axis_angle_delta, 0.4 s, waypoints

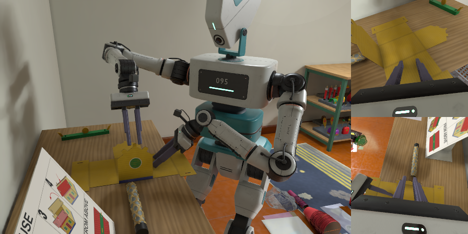R 487 -161 156, 35 39 -85, 74 -68 0, 24. L 358 -165 19, 35 -62 -70, -87 -49 0, 44. Base. Camera 1148 394 579, -80 -48 -36, -52 86 1

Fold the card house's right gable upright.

right position: -3.2 -4.3 0.0; rotation: -0.75 0.67 0.00 7.5
left position: 0.0 0.0 -0.2; rotation: 0.02 0.64 -0.77 0.4
base: 0.0 0.0 0.0
